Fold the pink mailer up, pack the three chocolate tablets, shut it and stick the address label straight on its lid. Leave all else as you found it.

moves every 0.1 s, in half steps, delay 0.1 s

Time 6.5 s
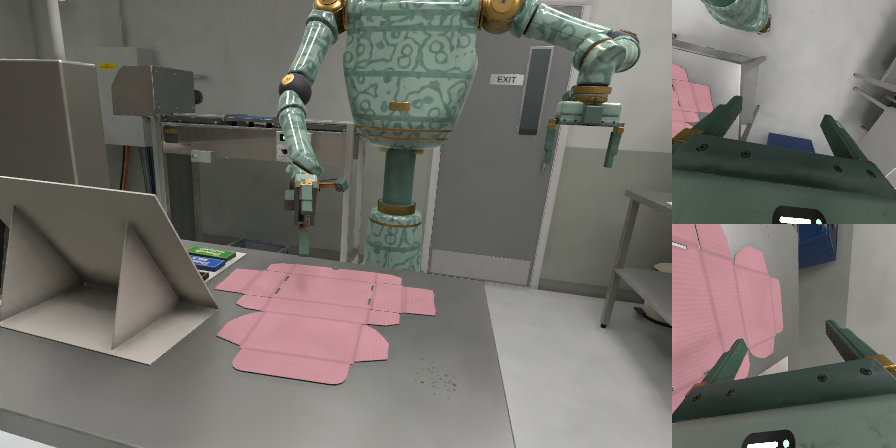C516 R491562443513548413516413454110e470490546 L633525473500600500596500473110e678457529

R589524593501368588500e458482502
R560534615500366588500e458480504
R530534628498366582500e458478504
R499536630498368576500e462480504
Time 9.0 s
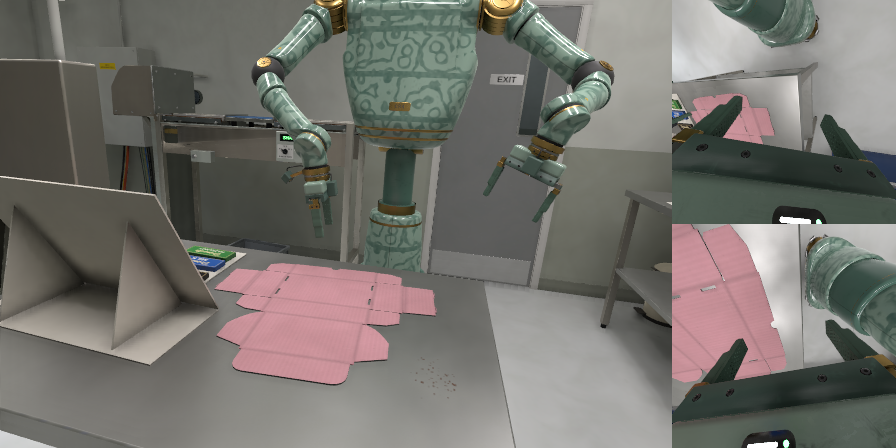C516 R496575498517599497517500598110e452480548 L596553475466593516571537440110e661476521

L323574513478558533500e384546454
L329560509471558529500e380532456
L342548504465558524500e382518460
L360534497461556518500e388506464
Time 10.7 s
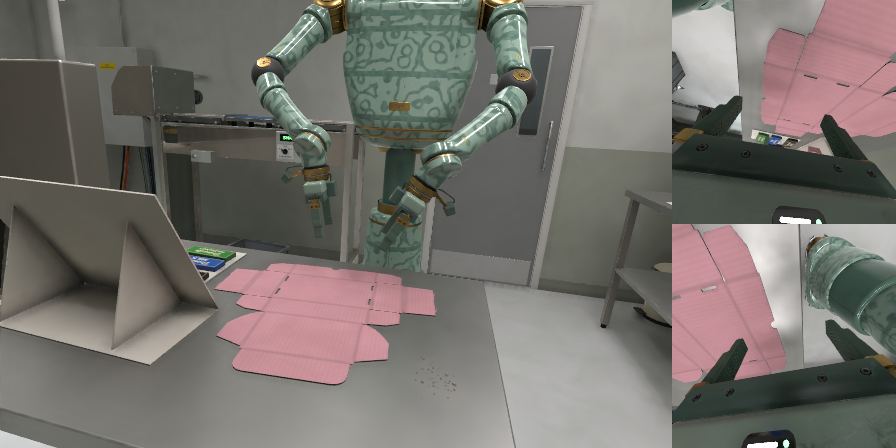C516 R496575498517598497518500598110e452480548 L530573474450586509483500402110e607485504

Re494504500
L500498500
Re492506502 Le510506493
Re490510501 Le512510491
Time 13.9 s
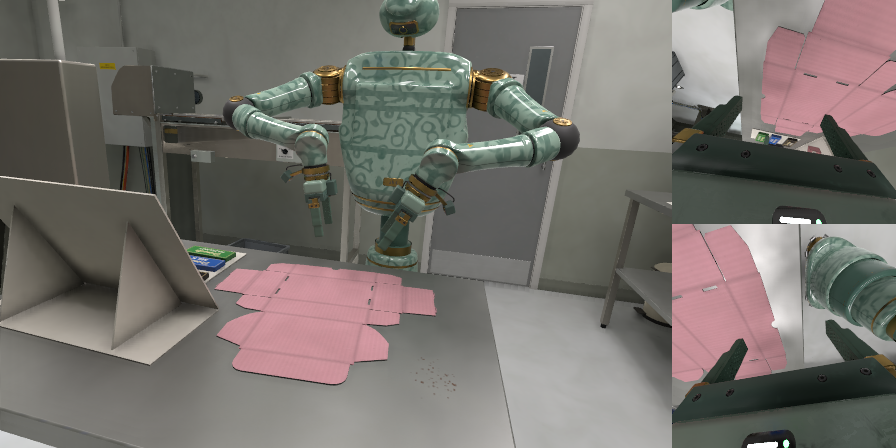C516 R496575498517599497517500598110e432507546 L530573474451587509483500401110e627512485

Re492520494 Le503520488
Re492518494 Le503520488
Re492518494 Le503520488
Re492518494 Le503518488
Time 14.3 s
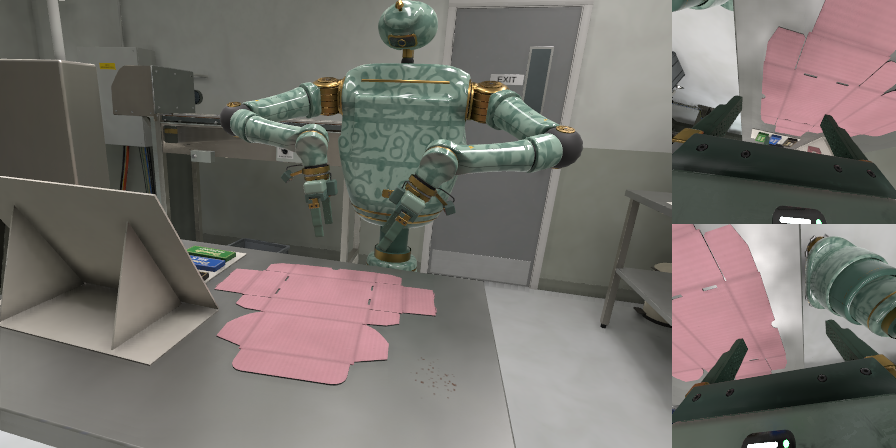C516 R496575498517599497517500598110e430511544 L530573474451587509483500401110e628517483

Re492518494 Le503518488
Re492518492 Le501518488
Re492518492 L498500502e501520486
Re492518492 Le501520486
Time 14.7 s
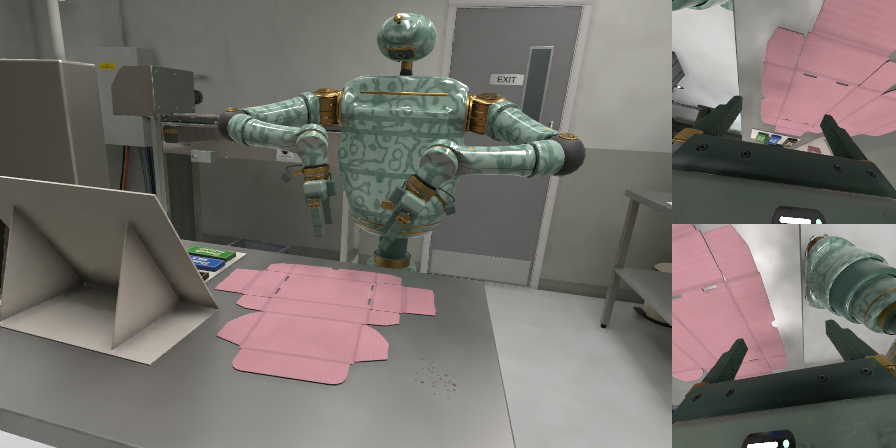C516 R496575498517599497517500598110e428515543 L530572474451587509483500401110e629521480

Re492518492 Le501520486
Re492520492 Le501520486
Re492520492 Le501520486
Re495518490 Le501520486
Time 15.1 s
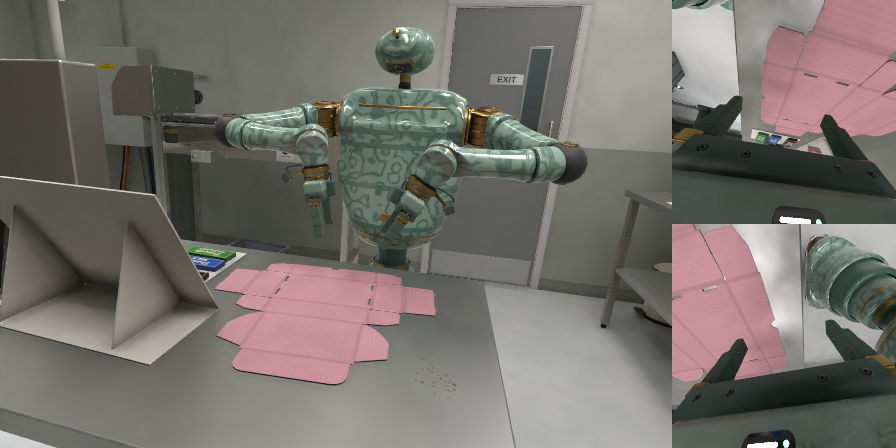C516 R496575498517599497517500598110e427519541 L530573474451587509483500401110e629525477

Re495516490 Le501518486
Re494516492 Le499516488
R500500500e496514494 Le499514490
Re496512494 Le498514492
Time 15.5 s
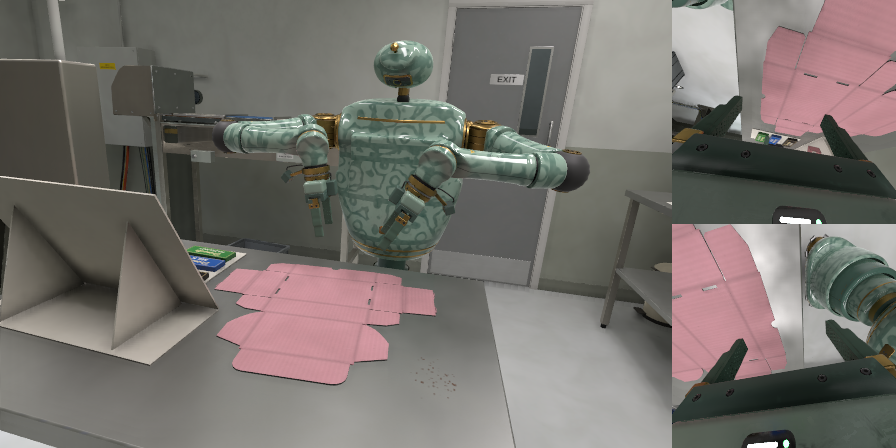C516 R496575498517599497517500598110e426523539 L530573474451587509483500401110e629529475

Re496512494 Le498512492
Re496510494 Le498512492
Re498508494 Le498510492
Re498508496 Le498508494
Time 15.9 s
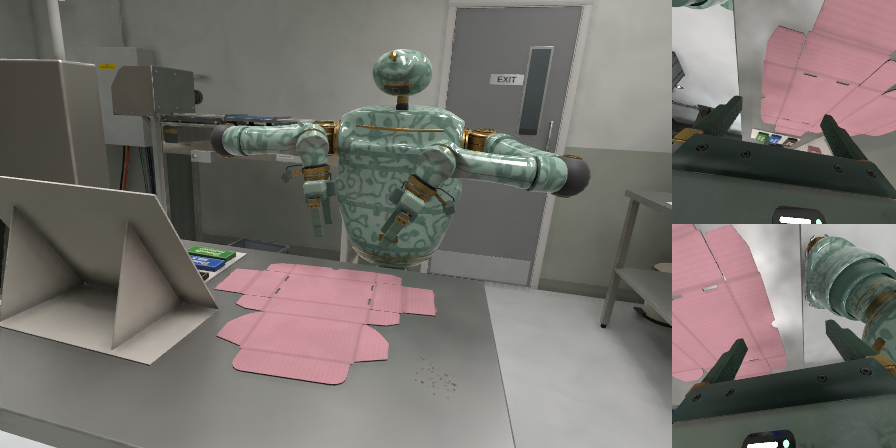C516 R496575498517599497517500598110e425525538 L530573474451587509483500401110e629531473

R500502500e498508496 Le498508494
Re498506496
L500502500
hold
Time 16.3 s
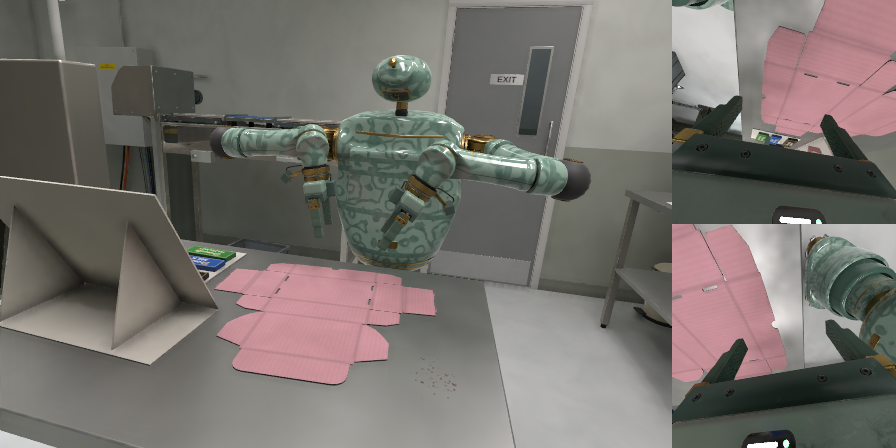C516 R496575498517599497517500598110e424526537 L530573474451587509483500401110e629533471

R502500502e498506498 Le500504498
hold
hold
hold
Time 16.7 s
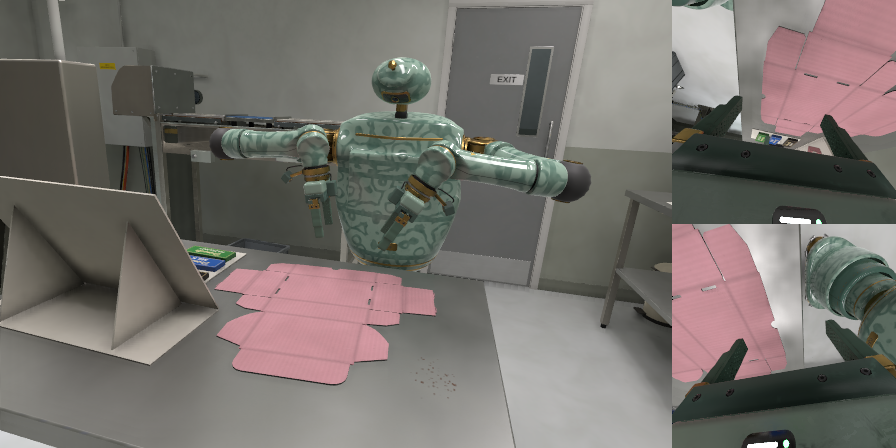C516 R496575498517599497517500598110e424527536 L530573474451587509483500401110e629534471

hold
R500500502500500500460 L467512478500502500474
R500500500500500500460 L434524453
R498500500500500500460 L419532442
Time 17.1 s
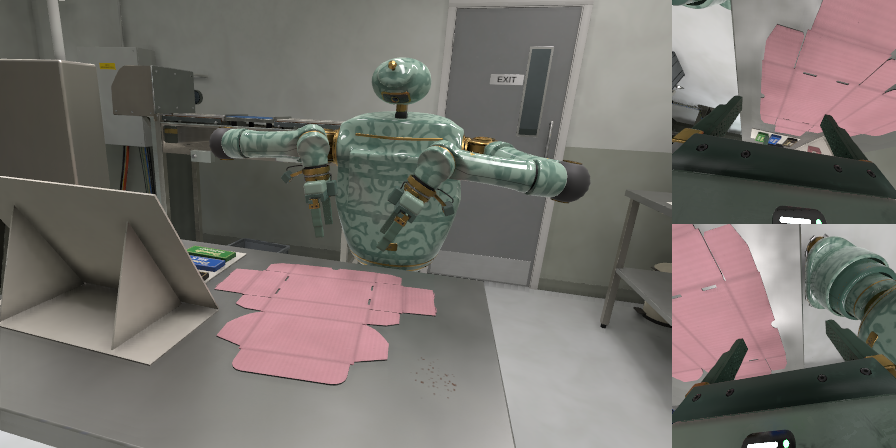C516 R496575498517599497517500598105e424527537 L527573472451586509482500402099e627534470

R500506500500502500460 L419530442
R506538502502506506460 L421528444
R508572502503510512464 L421530444
R508588500505512516500 L425534448
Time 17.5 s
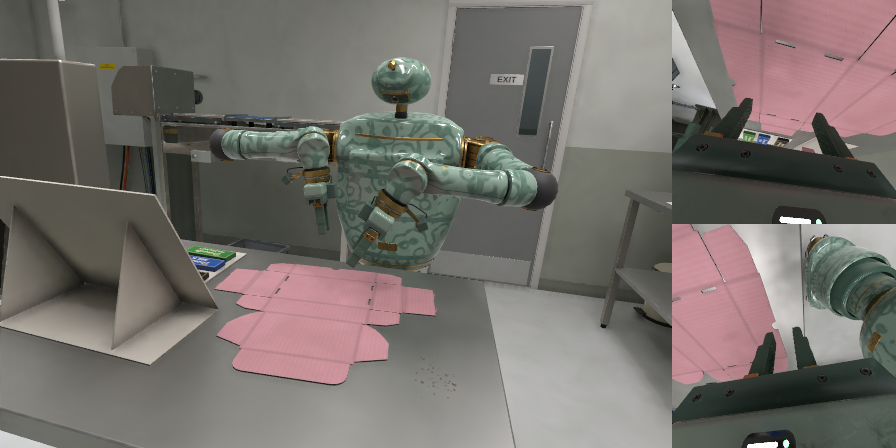C516 R496579498515599497519500598025e425528535 L510580460451587510482501402084e608538468

R508586500505512516500 L434540457
R506564502 L449552477
R502538502 L464560494
R500526502 L482552501496500500500
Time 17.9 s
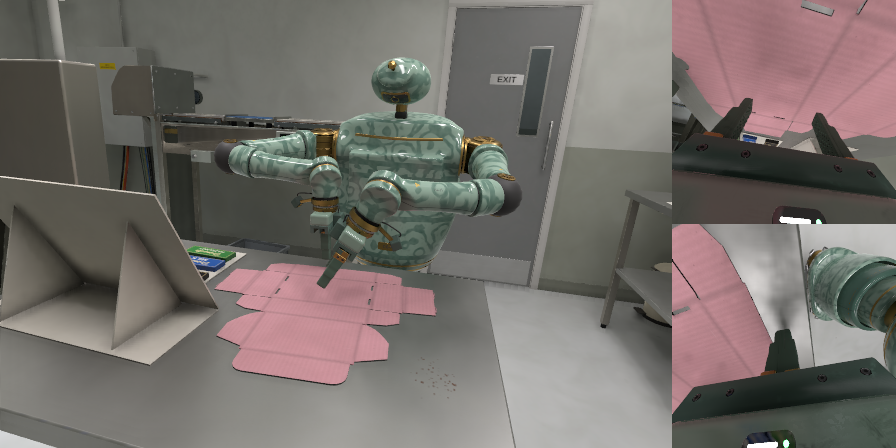C516 R498596497505600500527499596000e430536529 L496589451451587510482501402084e592543471

R500524502 L494538502
R502514502 L500530500
R502512502 L500528500
L500520498
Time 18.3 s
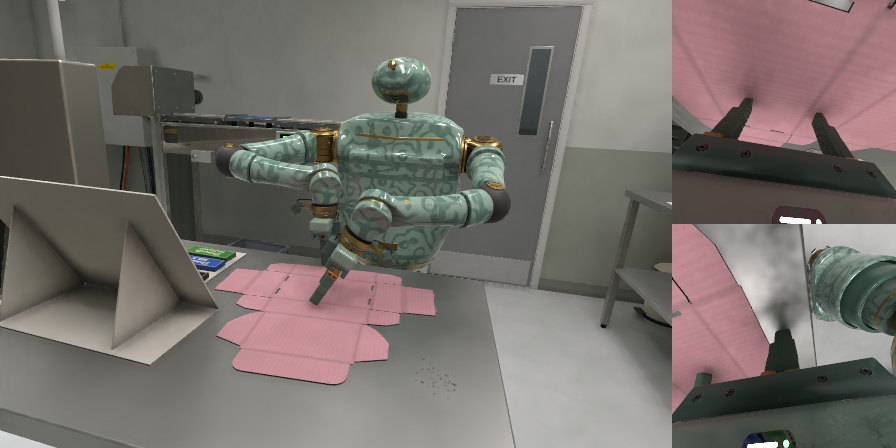C516 R497599498504600499527500596000e430538530 L494597452451587509481500402084e589548472

hold
hold
R502508500
R500504496
R499502482
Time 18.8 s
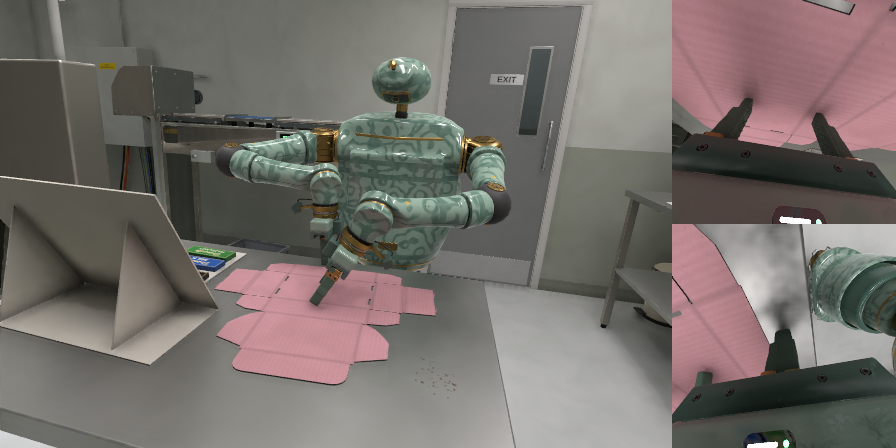C516 R497599498504600499527500596000e430538529 L494597452450586509481500402084e589549472

R496502470
R495502474500500500500
R499504488
hold
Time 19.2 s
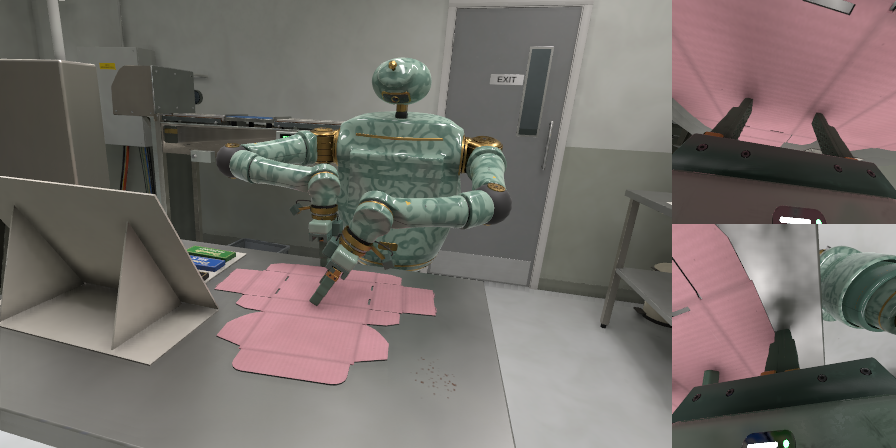C516 R497599494504600500526499596000e431538528 L494597452450586509481500402084e589549472

hold
R496500494
R496498496498500496500
R494494496495500484500
R494490496494500470500
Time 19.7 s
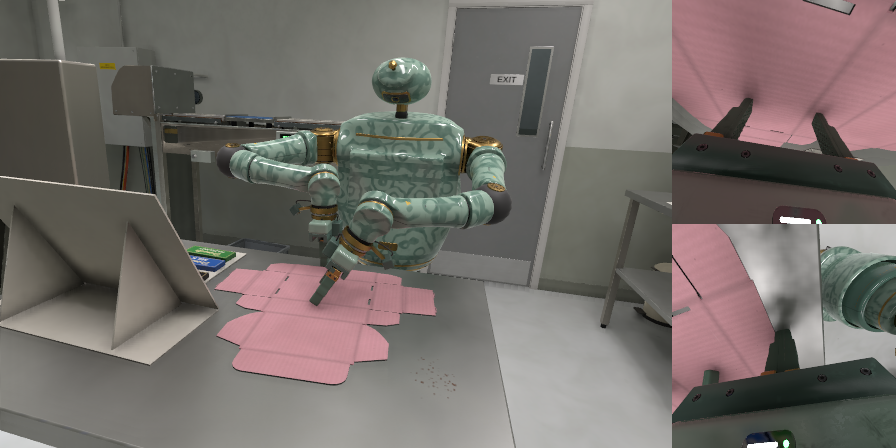C516 R497599494505600500526499597000e430538529 L494597452450586509481500402084e589549472

R494486494492500464500 L500520498500500498500
R494484492490496463500
R494484492487486471500
R495482490487478481500
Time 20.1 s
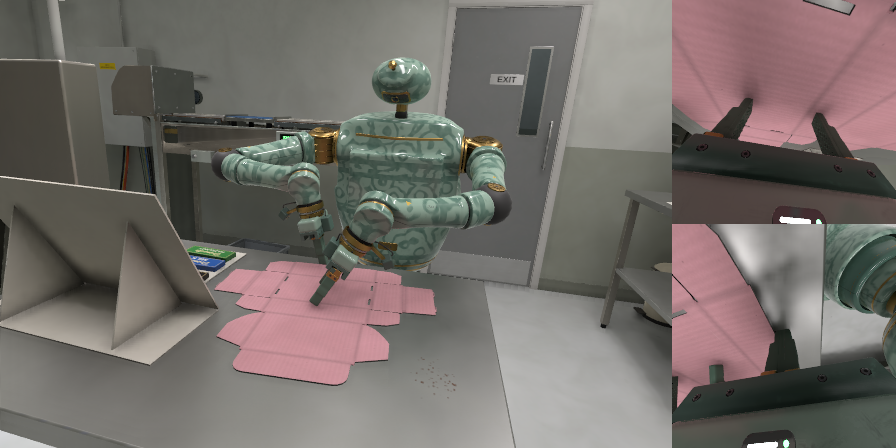C516 R496597494529596496524497597000e423543541 L494597451450586509482499402084e589549472

R495474486
R495464480496500496500
R493462472498506498500
R494464468498506498500 L502520502
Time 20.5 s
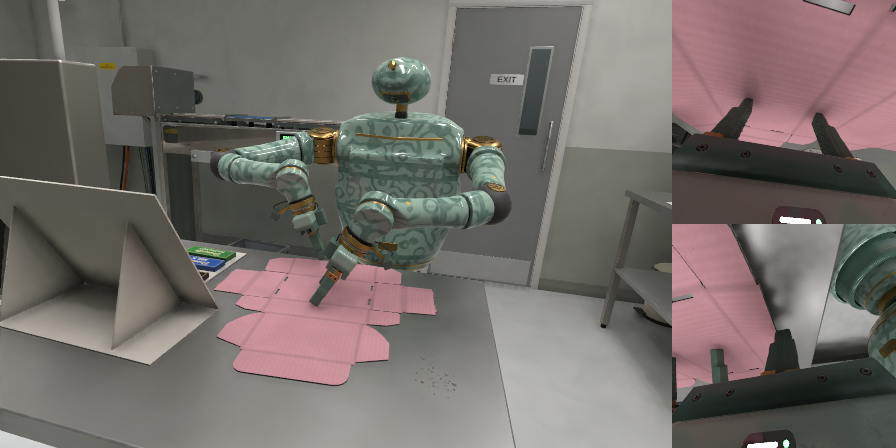C516 R496592492538592494515500599000e421543544 L494597451450586509482499402084e589549472

R490470453490504497500
R491480445482502497500
R489492445472500499500
R489504443468500498500
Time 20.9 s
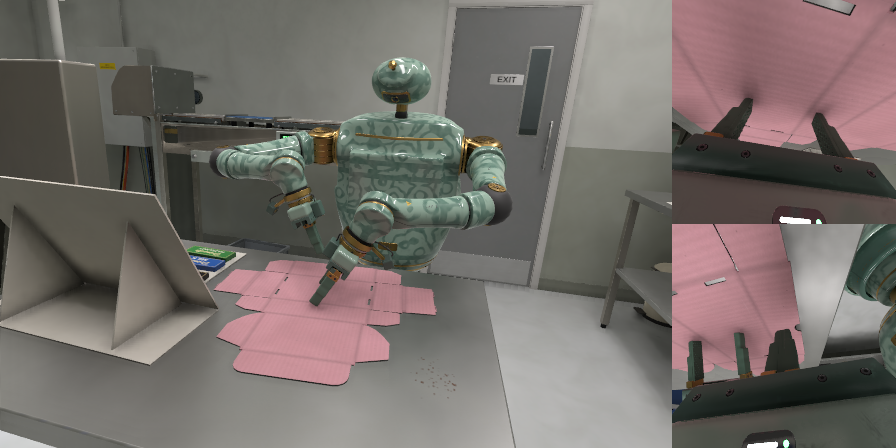C516 R494586484539591488518505598000e422541542 L494597451450586509482499402084e589549472

R489516445474500501500
R490522453484500501500
R495516472492500502500
hold
